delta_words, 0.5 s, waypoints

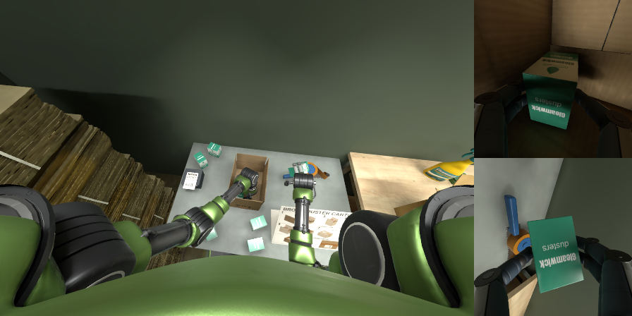R 342 804 381, 18 57 80, -34 -73 60, 53, tips 0 -35 145, 12 35 147, -12 35 147. L 8 955 278, -51 86 -11, 85 48 -20, 54, tips 0 36 145, 12 -35 147, -12 -35 147. Base. Head 0 60. Camera 1041, 0 87 50, 100 0 0

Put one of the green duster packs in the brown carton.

R right 0 close 14t500509499i500492499m500492499 L down 1 near 1 tipaway 0 open 9t500505500i500495500m500495500 B500500500
